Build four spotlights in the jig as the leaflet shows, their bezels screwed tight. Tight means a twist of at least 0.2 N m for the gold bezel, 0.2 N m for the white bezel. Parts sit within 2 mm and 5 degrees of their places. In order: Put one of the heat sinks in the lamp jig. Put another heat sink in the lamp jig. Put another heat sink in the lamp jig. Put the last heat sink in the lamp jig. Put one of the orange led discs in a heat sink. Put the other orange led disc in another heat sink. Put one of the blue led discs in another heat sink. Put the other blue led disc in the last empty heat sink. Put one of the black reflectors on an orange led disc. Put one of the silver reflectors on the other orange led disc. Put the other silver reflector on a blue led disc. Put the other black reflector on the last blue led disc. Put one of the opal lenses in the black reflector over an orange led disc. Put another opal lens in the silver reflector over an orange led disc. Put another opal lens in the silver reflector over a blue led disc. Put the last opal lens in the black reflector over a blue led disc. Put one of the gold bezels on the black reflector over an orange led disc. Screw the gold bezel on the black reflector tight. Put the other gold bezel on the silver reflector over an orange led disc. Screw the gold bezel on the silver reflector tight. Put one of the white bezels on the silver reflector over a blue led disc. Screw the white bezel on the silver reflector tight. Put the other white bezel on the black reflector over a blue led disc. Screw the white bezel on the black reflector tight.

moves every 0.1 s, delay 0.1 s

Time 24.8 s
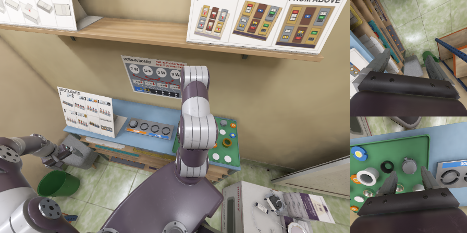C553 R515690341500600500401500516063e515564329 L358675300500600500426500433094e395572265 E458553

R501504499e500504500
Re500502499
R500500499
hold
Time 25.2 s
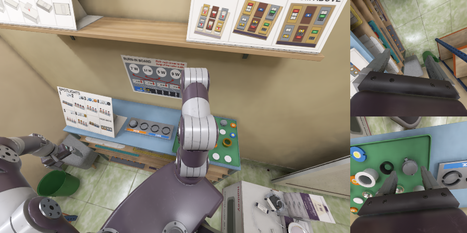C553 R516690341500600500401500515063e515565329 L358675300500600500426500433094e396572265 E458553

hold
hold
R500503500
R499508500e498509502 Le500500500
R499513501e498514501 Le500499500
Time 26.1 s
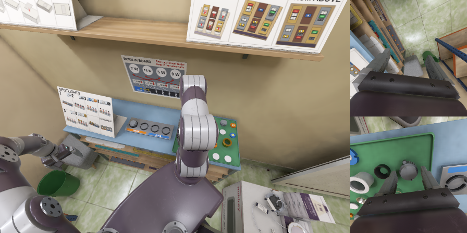C553 R515698342500600500401500516063e515572330 L358675300500600500426500433094e395572265 E458553

R500505499500500500479e499506499 Le500500500
hold
hold
hold
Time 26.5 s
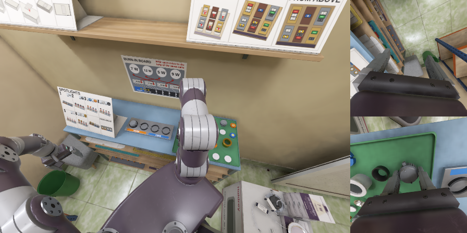C553 R515701342500600500401500516048e515575330 L358675300500600500426500433094e395572265 E458553

R500498499
R500492499500500500493
R500485500
R496484502500496500500
R490486504500492500500
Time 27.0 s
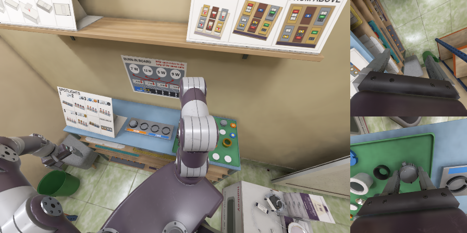C553 R515698342500600500401500516048e514572328 L358675300500600500426500433094e395572265 E458553

R480489508500486500500
R471490513500481500500
R462492517500479501500
R456493519500478501500
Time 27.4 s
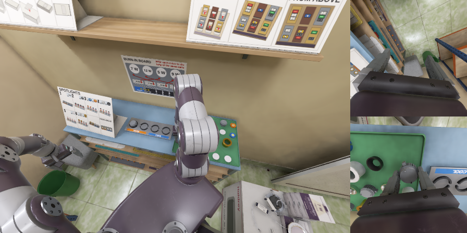C553 R507693346501600500400501497048e509569327 L358675301500600500426500433094e395572265 E458553

R450495522500478501500
R446495523500478501500
R445496524500478502500
R445496524500478502500
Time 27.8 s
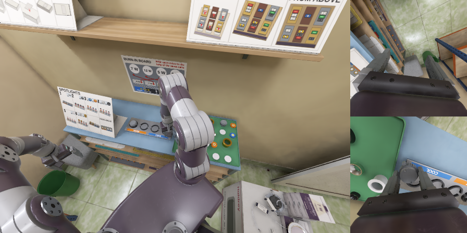C553 R484691356501600500407501462048e493571329 L358675300500600500426500433094e395572265 E458553

R445496524500478502500
R445495524500479501500
R448495523500479501500
R452496521501478501500
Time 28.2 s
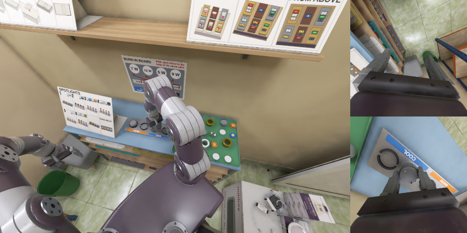C553 R462689367501600499423500436048e482577332 L358675300500600500426500433094e395571265 E458553

R459498518501478502500
R466499515500479502500
R476500511500482501500
R484502507500485501500
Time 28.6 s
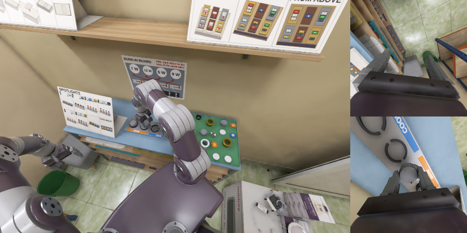C553 R446688374501600499447500416048e475583334 L358675300500600500426500433094e396571265 E458553

R491503504501491501500
R496504501501496501500
R499505500
R500506499500499500500
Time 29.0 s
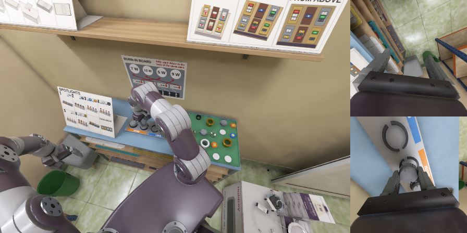C553 R442690376500600500457500410048e473586335 L358675300500600500426500433094e396571265 E458553

R500505500
R500503500500500500500
hold
R501499499
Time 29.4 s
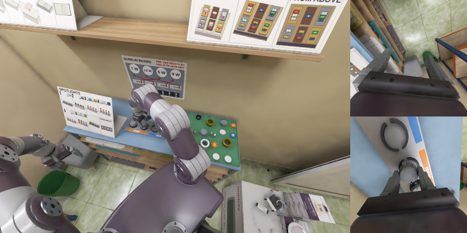C553 R442692376500600500457500410048e473588335 L358675300500600500426500433094e396571265 E458553

hold
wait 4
R500504498
R500510498
R500512498500499500500
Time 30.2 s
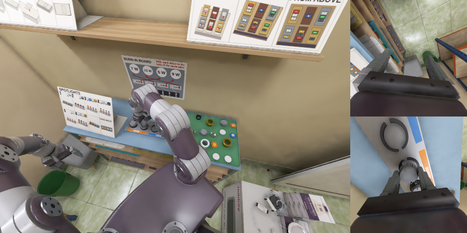C553 R442694375500600500457500410048e472589336 L358675300500600500426500433094e396571265 E458553

R501510499
R501507499
R501504499
hold
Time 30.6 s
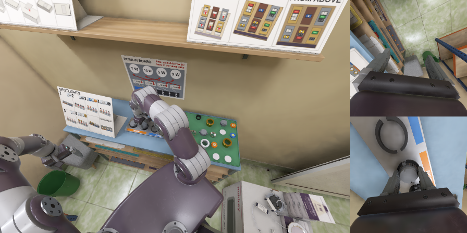C553 R442698375500600500458500409048e472592336 L358675300500600500426500433094e396571265 E458553

hold
R501500499500500500514
hold
hold
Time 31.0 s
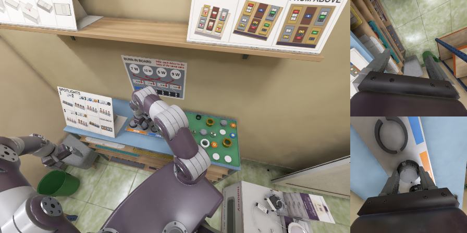C553 R442698375500600500458500409063e472592336 L358675300500600500426500433094e396571265 E458553

R500499500
R500496500
R501491499
R501485499
R501480499
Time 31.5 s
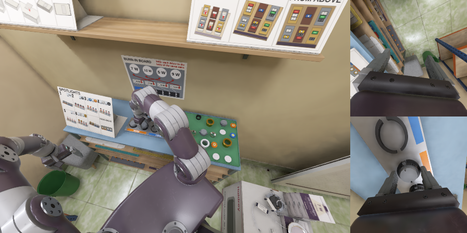C553 R442696375500600500458500409062e472589336 L358675300500600500426500433094e396571265 E458553

R504479499500501500500
R509483498
R518488497499502500500
R528491496500503500500
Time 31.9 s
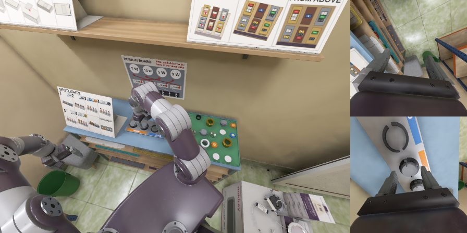C553 R444689375500600500457500410062e475583334 L358675300500600500426500433094e396571265 E458553

R539493495500504500500
R549495494500504500500
R557496493500504500500
R561498492500504499500
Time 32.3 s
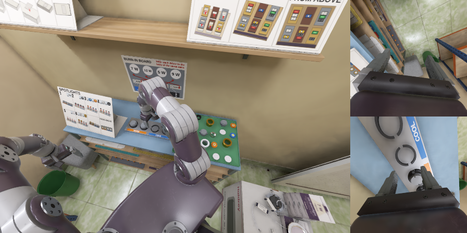C553 R461687373499600500452500412062e486575334 L358675300500600500426500433094e396572265 E458553

R563499491499504499500
R564500491499504499500
R565499491500504499500
R564499491500504499500
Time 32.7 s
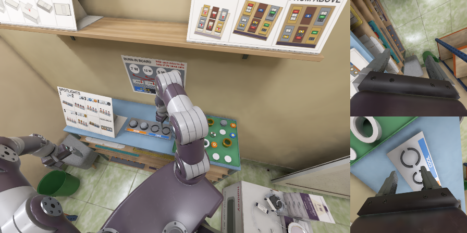C553 R484687370499600500447499415062e497571333 L358675300500600500426500433094e395572265 E458553

R564499491500504499500e536497495 Le500500501
R564500492500504499500
R564500492500504499500
R564500491500504499500
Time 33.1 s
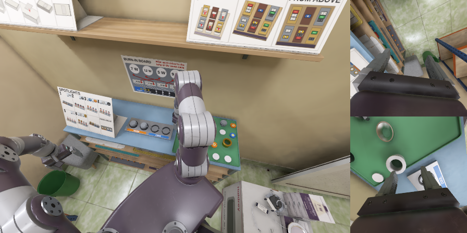C553 R510687366499600500443499418062e512569331 L358675300500600500426500433094e395572265 E458553

R562499492500504499500
R559499492500504499500
R553499493500504498500
R544500494500504498500
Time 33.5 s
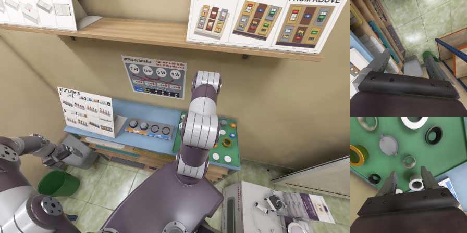C553 R539687363498600500437499422062e530569329 L358675300500600500426500433094e395572265 E458553

R534502495500503499500
R524503496500503499500
R516503498
R509503499500501499500
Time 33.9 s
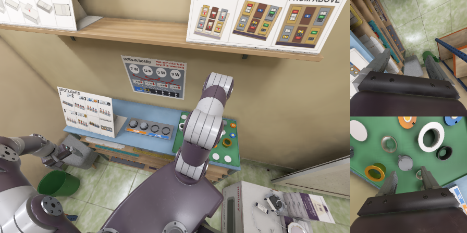C553 R550688361499600500434499425062e536571329 L358675300500600500426500433094e395572265 E458553

R504504499
R501506499
R500507499
R500504499
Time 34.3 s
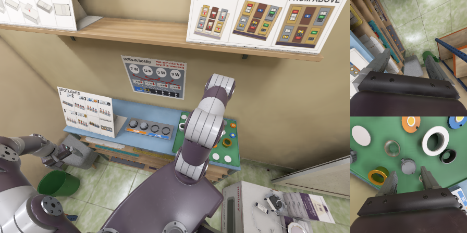C553 R553690361499600500433499425062e538573330 L358675300500600500426500433094e395572265 E458553

R501501499
hold
hold
hold
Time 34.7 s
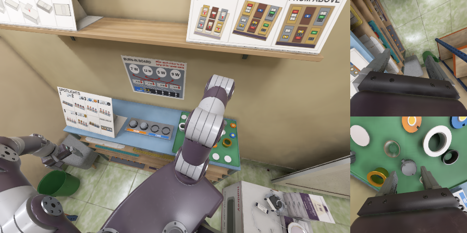C553 R553691361500600500433500425062e538574330 L358675300500600500426500433094e395572265 E458553

hold
hold
R499499498
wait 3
R499503499
R499508500
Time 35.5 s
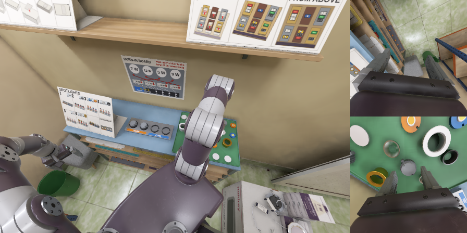C553 R553692361500600500434500425062e538574330 L358675300500600500426500433094e395572265 E458553

R499513500500500499500
R499515500
R499514499
R500512499
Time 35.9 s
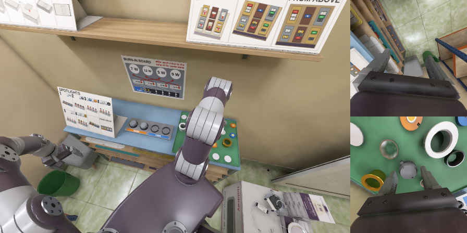C553 R552697361500600500434500425062e538577333 L358675300500600500426500433094e395572265 E458553

R500508498
R500504499501500500479
R500501499
hold
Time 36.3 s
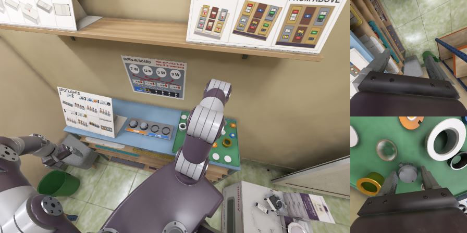C553 R552701361500600500434500425050e539581334 L358675300500600500426500433094e395572265 E458553

hold
R500498499
R500492499500500500492
R499484499
R494479499
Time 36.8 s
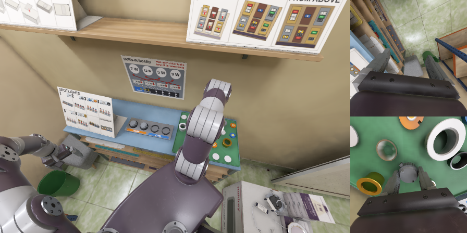C553 R552700361500600500434500425049e539580334 L358675300500600500426500433094e395572265 E458553

R487477500
R476480502
R465484503
R453489503
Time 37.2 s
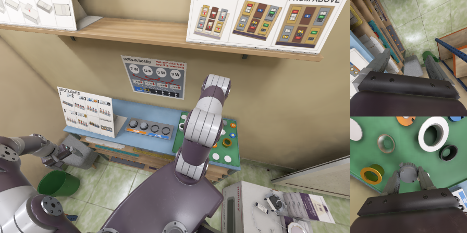C553 R547691362501600500433501425049e534573331 L358675300500600500426500433094e395572265 E458553

R445492504
R438496505
R434498505
R433500505500499501500
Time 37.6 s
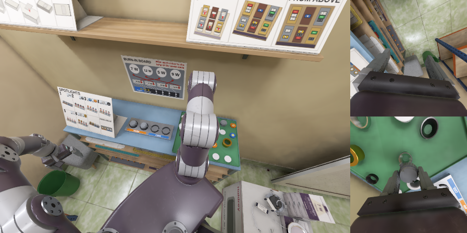C553 R525688364501600500433501425049e520569332 L358675300500600500426500433094e395572265 E458553

R433500506
R432499506
R433499506
R436499504
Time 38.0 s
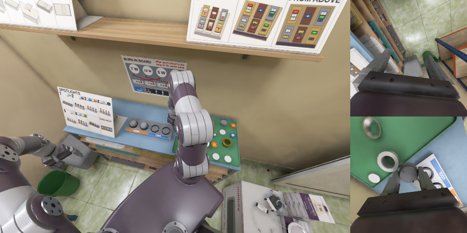C553 R497688367502600500434501425049e503571333 L358675300500600500426500433094e395572265 E458553

R441499504
R449500504
R459501504
R470502503500499501500
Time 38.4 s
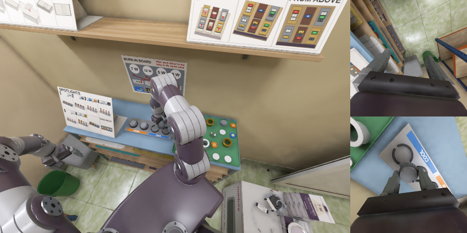C553 R471688370501600500434501425049e487575333 L358675300500600500426500433094e396572265 E458553

R480503501
R488504500
R495505500
R498506500
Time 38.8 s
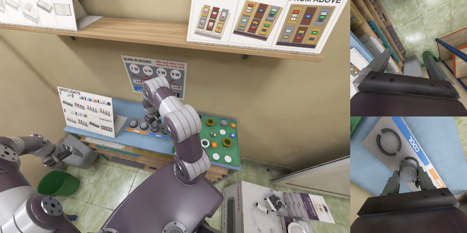C553 R463690370501600500435500424049e484578334 L358675300500600500426500433094e395571265 E458553

R500506500
R501505499
R501503499
hold
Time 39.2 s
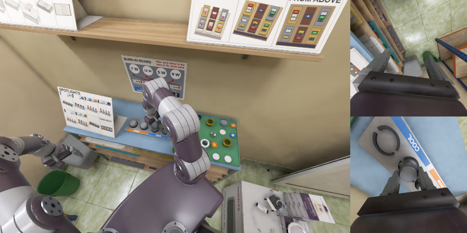C553 R463693371500600500435500424049e483580334 L358675300500600500426500433094e395572265 E458553

R500499499
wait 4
R501499499
hold
hold
R501499500
hold
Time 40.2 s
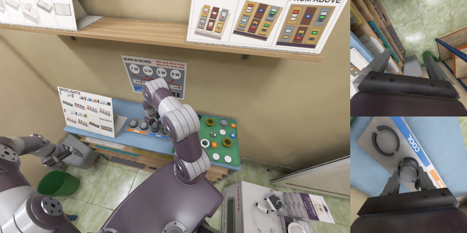C553 R463693371500600500435500424049e483580334 L358675300500600500426500433094e395572265 E458553

hold
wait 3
R501503498
R500508497
R500510498
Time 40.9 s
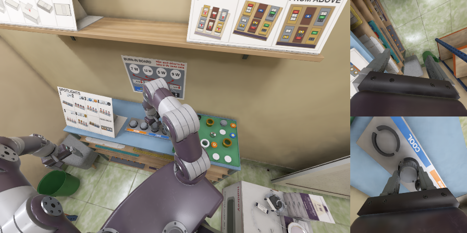C553 R463694371501600500435500424049e483580335 L358675300500600500426500433094e395572265 E458553

R500509499
R501507500
R501504499
hold
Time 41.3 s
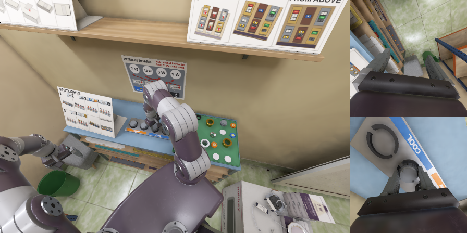C553 R463698370501600500435500424049e482583336 L358675300500600500426500433094e395572265 E458553

hold
hold
R500499499500500500514
hold
hold
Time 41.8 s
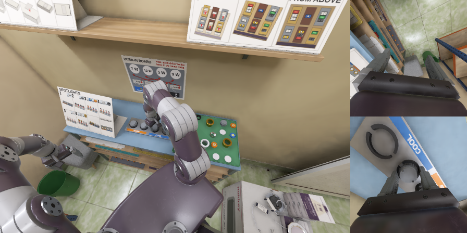C553 R463698370500600500435500424063e482584336 L358675300500600500426500433094e395572265 E458553

hold
R501497499
R501492499
R501485500
R501480500
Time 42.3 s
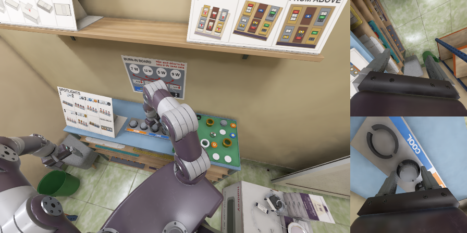C553 R463696370500600500435500424063e483581335 L358675300500600500426500433094e395572265 E458553

R504480500500502500500
R509484499500504500500
R519488500500507500500
R530490502499510500500
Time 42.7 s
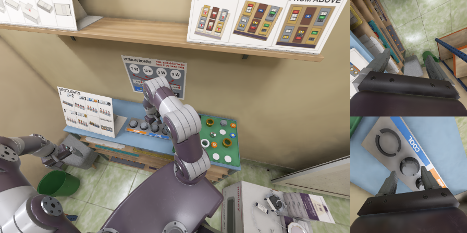C553 R465689371500600501432501427063e486576333 L358675300500600500426500433094e395572265 E458553

R541492504499512500500
R551495504500513500500
R559497504500513499500
R565498505500512499500
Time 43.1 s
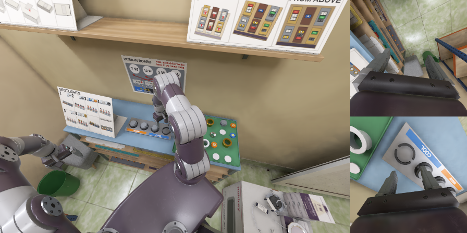C553 R480687372499600500422500438063e495573334 L358675300500600500426500433094e395572265 E458553

R567499506500512499500e538499502 Le500501501
R568499505500513499500
R568499505500513499500
R568499505500513499500
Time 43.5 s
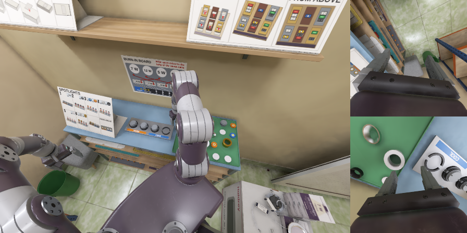C553 R511686374499600500410499455063e514571335 L358675300500600500426500433094e395571265 E458553

R568499506500513499500
R567499506500513499500
R568499505501513499500
R568499505501513498500
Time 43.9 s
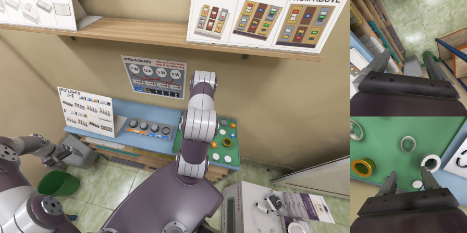C553 R535686376499600499404498471063e527573336 L358675300500600500426500433094e395572265 E458553

R568498506500513498500
R567499506500513499500
R566499505500513499500
R563499505500512499500
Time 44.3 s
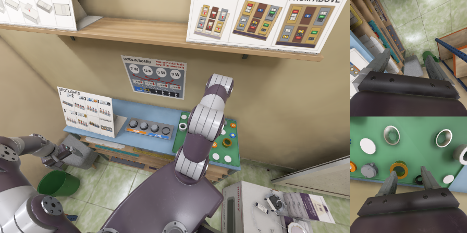C553 R563686379499600500401499489063e542578337 L358675300500600500426500433094e395572265 E458553

R555499504500512498500
R546500503501513498500
R536501502501512499500
R525502502500510499500
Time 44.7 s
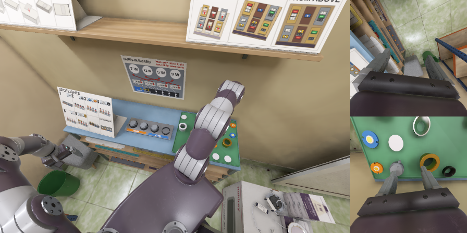C553 R586686380499600500400499507063e554585337 L358675300500600500426500433094e394572265 E458553

R516503501500507499500
R509504500
R504505499
R501506499
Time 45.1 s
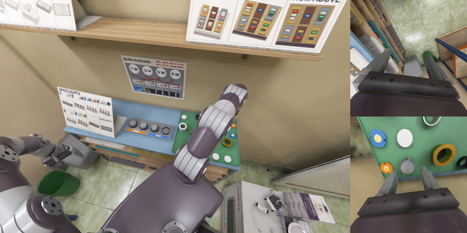C553 R594688381499600500402500518063e558591337 L357675300500600500426500433094e394572265 E458553

R500506499
R500503499500501500500
R500501499
hold
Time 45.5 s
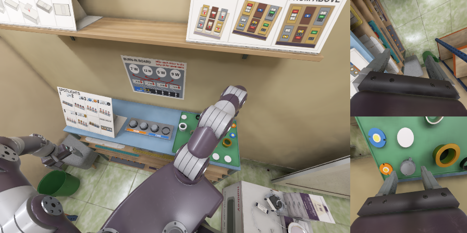C553 R594690381500600500402500518063e559592338 L358675300500600500426500433094e395572265 E458553

R500499499
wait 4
R499499498
hold
hold
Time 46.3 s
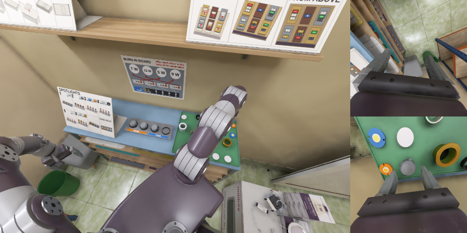C553 R594690381500600500402500519063e559592338 L358675300500600500426500433094e395572265 E458553

hold
R501503499
R501508500501500499500
R502513500
R501515500
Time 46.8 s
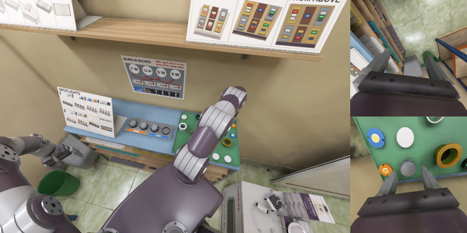C553 R594693381500600500402500519063e559595338 L358675300500600500426500433094e395572265 E458553

R501515499
R500513499
R500509499
R500505499500500500478
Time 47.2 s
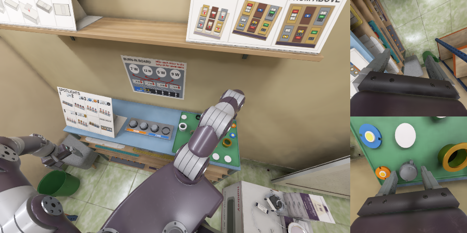C553 R595699381500600500402500519063e560598339 L358675300500600500426500433094e395572265 E458553

hold
hold
hold
R500498498
R500492498
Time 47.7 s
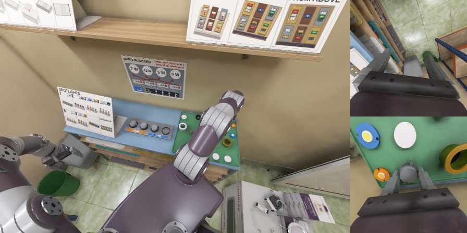C553 R595700382500600500402500519049e560600340 L358675300500600500426500433094e395572265 E458553

R499484499
R494479498500503500500
R487477497500506500500
R477479495500510500500
